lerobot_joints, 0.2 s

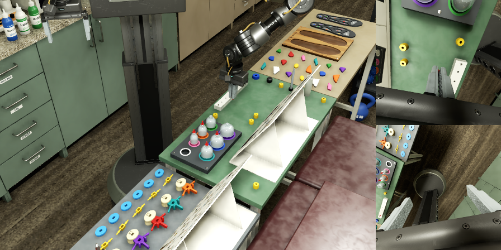R joints 130 37 -106 140 -71 27 -167, 364 -230 492, 0 0 -100, 0 -100 0, 110. L joints 53 62 -111 128 -51 -44 101, 229 353 103, 0 0 -100, -67 -74 0, 4. Torso joints 918. Base. Camera 1623 23 1125, -77 8 -64, 12 99 -2
{"right_j1.pos": 129.9, "right_j2.pos": 37.3, "right_j3.pos": -105.7, "right_j4.pos": 140.4, "right_j5.pos": -71.3, "right_j6.pos": 27.0, "right_j7.pos": -166.8, "right_grip.pos": 100, "left_j1.pos": 53.0, "left_j2.pos": 61.8, "left_j3.pos": -110.8, "left_j4.pos": 127.6, "left_j5.pos": -51.2, "left_j6.pos": -44.3, "left_j7.pos": 100.9, "left_grip.pos": 3, "t1.pos": 918.1, "forward.pos": 0.0, "left.pos": 0.0, "turn_left.pos": 0.0}

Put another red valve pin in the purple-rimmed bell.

{"right_j1.pos": 129.9, "right_j2.pos": 37.4, "right_j3.pos": -105.6, "right_j4.pos": 140.4, "right_j5.pos": -71.2, "right_j6.pos": 27.0, "right_j7.pos": -166.8, "right_grip.pos": 100, "left_j1.pos": 60.0, "left_j2.pos": 55.2, "left_j3.pos": -108.2, "left_j4.pos": 124.3, "left_j5.pos": -61.1, "left_j6.pos": -37.2, "left_j7.pos": 110.1, "left_grip.pos": 0, "t1.pos": 918.1, "forward.pos": 0.0, "left.pos": 0.1, "turn_left.pos": 0.0}
